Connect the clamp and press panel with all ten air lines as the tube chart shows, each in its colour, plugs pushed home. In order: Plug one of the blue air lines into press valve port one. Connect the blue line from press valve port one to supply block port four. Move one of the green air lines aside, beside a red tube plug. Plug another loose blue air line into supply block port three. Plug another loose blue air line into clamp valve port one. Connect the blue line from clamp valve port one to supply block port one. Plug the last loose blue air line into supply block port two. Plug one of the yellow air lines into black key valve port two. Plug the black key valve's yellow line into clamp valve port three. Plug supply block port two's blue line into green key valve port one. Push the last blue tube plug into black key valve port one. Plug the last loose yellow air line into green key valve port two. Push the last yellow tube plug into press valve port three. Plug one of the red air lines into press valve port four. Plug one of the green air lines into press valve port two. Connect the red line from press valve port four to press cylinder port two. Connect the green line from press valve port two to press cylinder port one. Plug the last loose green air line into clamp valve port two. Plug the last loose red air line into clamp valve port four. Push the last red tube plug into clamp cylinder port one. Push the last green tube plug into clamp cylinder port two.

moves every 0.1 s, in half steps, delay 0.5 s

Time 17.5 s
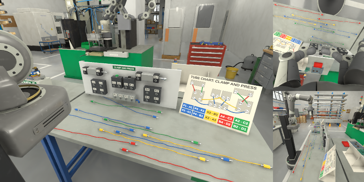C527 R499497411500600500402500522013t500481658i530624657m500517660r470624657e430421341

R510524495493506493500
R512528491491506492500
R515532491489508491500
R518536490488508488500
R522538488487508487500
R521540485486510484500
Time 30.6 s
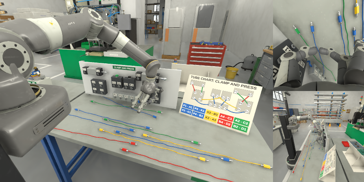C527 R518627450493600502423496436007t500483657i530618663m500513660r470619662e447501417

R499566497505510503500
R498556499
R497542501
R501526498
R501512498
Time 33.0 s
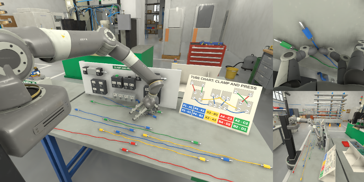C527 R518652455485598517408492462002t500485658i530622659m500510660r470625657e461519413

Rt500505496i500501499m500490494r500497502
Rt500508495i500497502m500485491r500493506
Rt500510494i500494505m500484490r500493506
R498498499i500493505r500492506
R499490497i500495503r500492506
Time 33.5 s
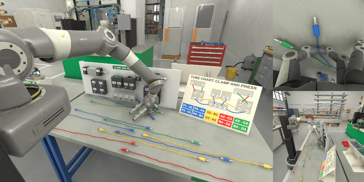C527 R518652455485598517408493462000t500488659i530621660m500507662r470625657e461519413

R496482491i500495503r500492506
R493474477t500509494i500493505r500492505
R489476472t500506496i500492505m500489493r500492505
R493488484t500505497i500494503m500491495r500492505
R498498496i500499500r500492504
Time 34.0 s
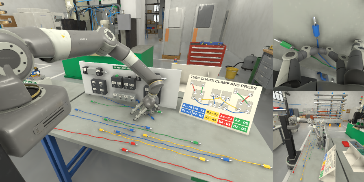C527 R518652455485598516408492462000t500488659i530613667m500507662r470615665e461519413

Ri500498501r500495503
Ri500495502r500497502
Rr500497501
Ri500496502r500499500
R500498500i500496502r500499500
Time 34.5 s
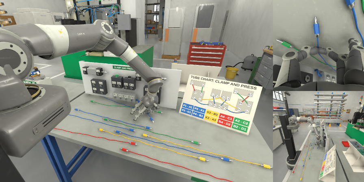C527 R517647450486597517408493462000t500488659i530603673m500507662r470605672e459512414

R497478493r500498501
R494454487r500497501
R481430486m500490494
R462416489
R442404499
R426400506496498500500t500506496m500489493
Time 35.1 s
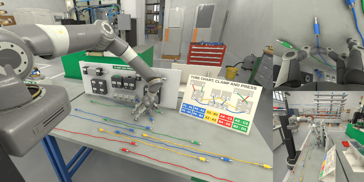C527 R517647450485598517408492462000t500488659i530597675m500507662r470598675e459512414

R417400510494498499500t500507495m500488492
R412404514494496499500t500508495m500486492
R412406517492496498500t500509495m500485491
R410406520490496496500t500510494m500484490
R408408521491496495500
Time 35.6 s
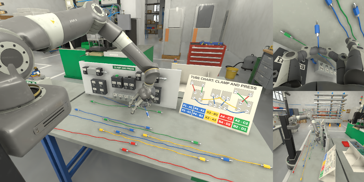C527 R511630447486597517407493463000t500488659i530595676m500507662r470595676e449493415

R406408522491496495500
R408410523490494496500
R409412526490494496500
R407414530491496495500e424466460
R405416533491496495500e430472462
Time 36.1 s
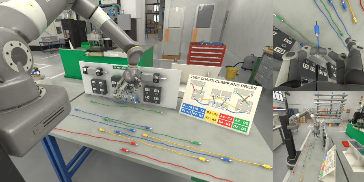C527 R485601451488599512408494460000t500488659i530595676m500506662r470595676e424470411

R405416536493496496500e441476462
R406418539493496496500
R405422540
R405422545495498497500
R405424547
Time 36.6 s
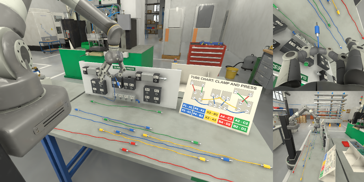C527 R460576458493600505410496457000t500488659i530595676m500507662r470595676e401456400

R407426549
R408424547
R412420544
R422416539
R435414533
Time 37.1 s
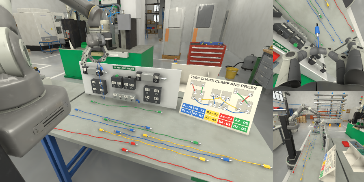C527 R434554469497600499411497455000t500488659i530595676m500507662r470595676e388450390

R460414523
R479416511m500484489
R492428502t500510494
R500448500
R500472493
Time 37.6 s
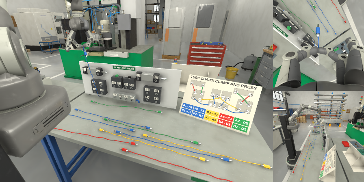C527 R409532481498600499411497455000t500488659i530595676m500506662r470595676e384449388

R497492482t500503498i500509495m500498497r500509495
R496500472i500516491r500516491
R495500474t500505497i500513493m500495495r500513493
R497500475t500504497i500493503m500494496r500493504
R497500477t500502499i500492504m500497498r500493504
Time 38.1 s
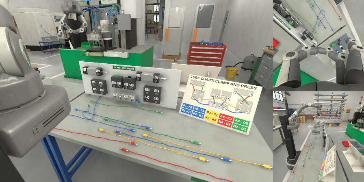C527 R403511484498600499411497455000t500489659i530595676m500506661r470595676e389448388

R497500475i500498501r500497502
R497500475t500501499i500506497m500497498r500505497
R494500475i500507496m500497498r500507496
R497500475i500506497r500506497
R497500475i500504498r500504498
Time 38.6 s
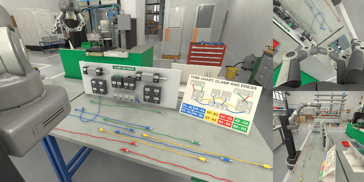C527 R402510479497600499411497455000t500489658i530608669m500508661r470608669e387443382

R497498475m500498498r500502499
R497498475i500501499r500501499
R495500478t500501499
R498500485
hold
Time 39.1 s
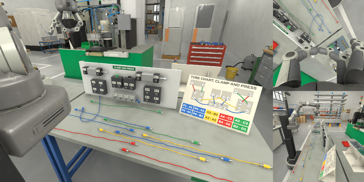C527 R401511471497600499411497455000t500489658i530607670m500508661r470608670e386439375

hold
hold
R499498502
R496502502t500498499i500504498m500501499r500504498
R495538504t500493500i500510493m500507500r500510493
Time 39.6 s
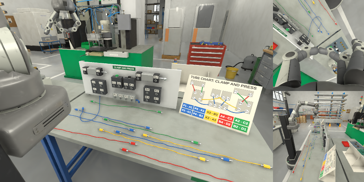C527 R400510465497600499411497454000t500489658i530610668m500508660r470610668e385436369

R493580503500502500500t500490500i500513490m500511500r500512490
R492600505500504500500r500509492
R492602505500504500500t500496500i500506495m500505500r500506495
R493602503500506500500m500501500
R493600503502506501500r500501499
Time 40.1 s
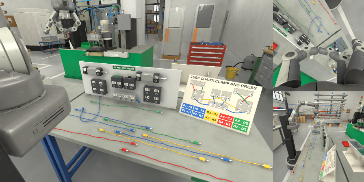C527 R399510466497600499411497455000t500488658i530611667m500509660r470612667e385436369

R493600503502506501500m500499500
R493600503501506498500
R493602503501506498500t500501500
R493600503502506501500m500499500
R493600503502506501500
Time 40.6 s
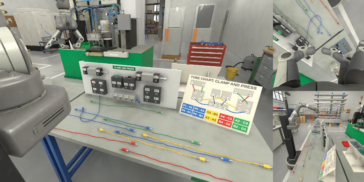C527 R397536467497600498409496458016t500479657i530625657m500519660r470625657e379442375

R493600503502506501500
R493602503502506501500
R493602503502506501500
R493600503500506500500
R493600503500506500500
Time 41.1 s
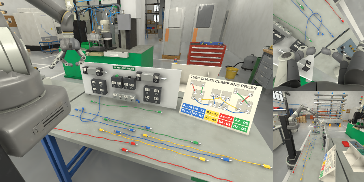C527 R395565468497600498407496463015t500480657i530625657m500518660r470625657e372453383

R493600503503506499500
R493600503503504499500
R493598503502502501500
R495596504
R495586504
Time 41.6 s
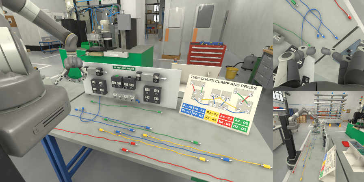C527 R394593469497600498405496469014t500480657i530625657m500518660r470625657e368468394

R494576501
R497560501
R500546500
R499524502
R498508499
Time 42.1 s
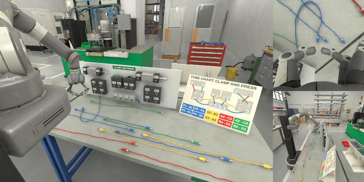C527 R392621470497600498404497472014t500480657i530625657m500518660r470625657e367486402

hold
hold
hold
hold
hold
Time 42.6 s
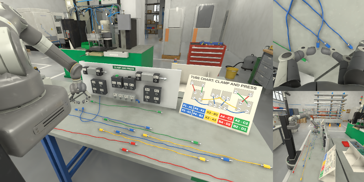C527 R391636470497600499404497472014t500480657i530625657m500518660r470625657e367497406

R500522500
R501546498500498500500
R501558498500496500500
R500554500
R501542498
R501528498
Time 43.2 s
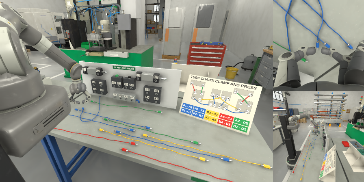C527 R391636470497600499404497472014t500480657i530625657m500518660r470625657e367497406

R500516500
hold
R500500500
Rt500501501
hold
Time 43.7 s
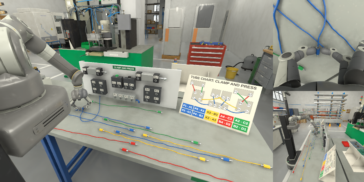C527 R391648470497600499405497470014t500480657i530625657m500518660r470625657e369507409

hold
hold
Rt500505500m500495501
hold
Rt500505500m500495500
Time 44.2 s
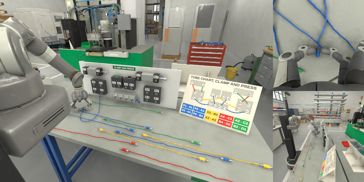C527 R391651470497600499405496470014t500480658i530625657m500517660r470625657e369509409

Rt500504500m500494500
Rt500499499m500499499
Rt500504497i500498502m500491495r500497503
Rt500510493i500494505m500483489r500493506
Rt500515491i500491508m500477485r500493506
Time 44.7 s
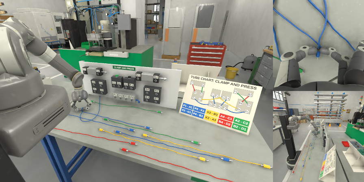C527 R391651470497600499405496470007t500484658i530625657m500514661r470625657e369509409

R500496500i500492506r500492506
R500488500i500492506m500478486r500492506
R500472500i500492506r500492506
R500456500i500492505r500492505
R500460500i500492505r500492505
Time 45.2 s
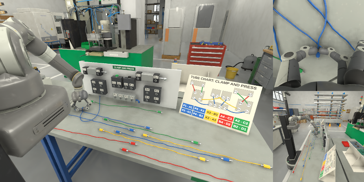C527 R391651470497600499405497470002t500485658i530621660m500511660r470620661e369509409

R501480498r500492505
Ri500494504r500492505
hold
hold
R500478500i500500499
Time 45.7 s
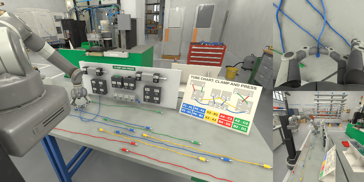C527 R391644470497600500405497470002t500485659i530608670m500511660r470608669e368504408

R503454499500498500500
R512434488500496500500i500500499r500499500
R524430472498492499500i500496502
R538440453498488499500i500494503r500499500
R552454438500484500500r500498501
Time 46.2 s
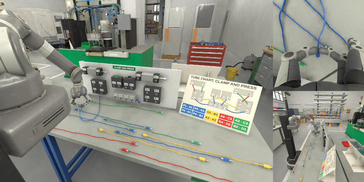C527 R391643470497600499405496470002t500485659i530601674m500511660r470599675e368502408

R560464433500482500500
R562472433497482501500i500498501r500497501
R565480432497480501500
R569488434498478499500
R574492437498476499500
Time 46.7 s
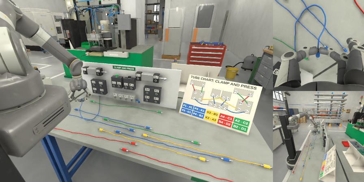C527 R398626462497600499407497463002t500485659i530597675m500511660r470598675e368487403

R576494441500476500500
R577498444500476500500e542486512
R578500445498476499500
R579504448498476499500
R581504449500476500500
